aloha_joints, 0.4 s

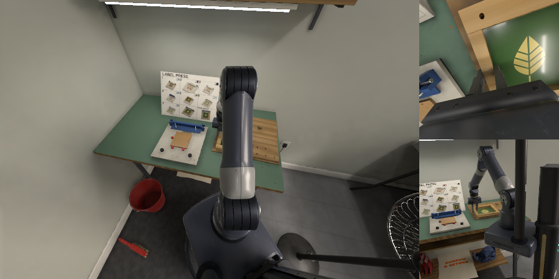R joints 25 52 82 1 46 15, 508 -204 33, 0 1 -100, -64 -77 -1, 24. Torso joints 510. Base. Camera 10 120 729, 56 -27 -79, -44 -90 0
[0.433, 0.912, 1.424, 0.013, 0.805, 0.255, 0.21, 0.510, 0.000, 0.000, 0.000]

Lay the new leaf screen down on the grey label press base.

[0.393, 0.796, 1.412, 0.006, 0.934, 0.300, 0.00, 0.510, 0.000, 0.000, 0.000]
